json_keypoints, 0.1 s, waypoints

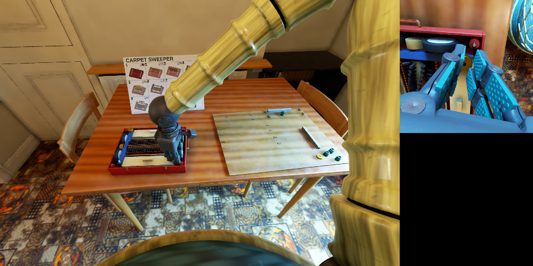R 535 25 863, 10 -2 -99, -93 34 -10, 15. Base. Head -8 44. Camera 129 -13 1373, 71 -11 -70, -15 -99 0
{"arm": {"points": [523.3, 27.3, 982.2, 551.8, 19.3, 864.6, 518.7, 31.5, 861.1]}, "base": [0.0, 0.0, 0.000], "head": [-0.148, 0.776]}

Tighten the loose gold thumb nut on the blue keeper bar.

{"arm": {"points": [534.2, 42.9, 976.8, 562.1, 34.8, 859.0, 528.5, 47.1, 855.7]}, "base": [0.0, 0.0, 0.001], "head": [-0.151, 0.776]}
